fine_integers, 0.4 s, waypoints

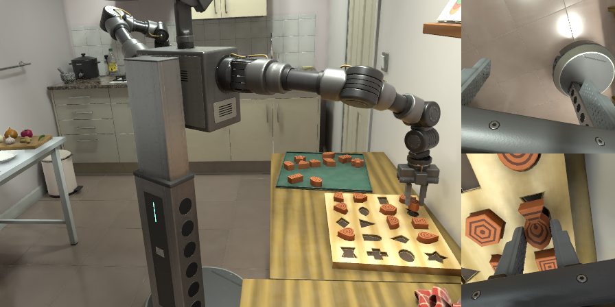R 269 -764 846, 0 0 -100, 50 -87 0, 30. L 371 517 1097, 0 0 -100, 0 -100 0, 110. Base. Camera -939 -1059 1433, 71 62 -34, 65 -76 -5
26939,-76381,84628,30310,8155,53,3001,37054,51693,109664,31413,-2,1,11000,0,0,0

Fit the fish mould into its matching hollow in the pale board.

26931,-76428,82301,30304,8153,52,2016,37057,51706,109653,31415,0,-2,11000,6,-1,4
